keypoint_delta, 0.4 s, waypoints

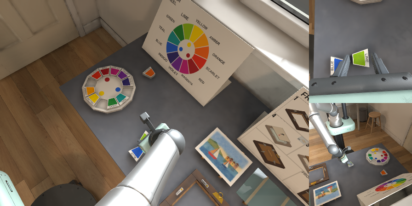R -6 724 191, -30 90 32, 71 0 70, 52. Camera 771, 3 91 42, 100 -3 0

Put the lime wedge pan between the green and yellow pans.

R499522501500499498500501498
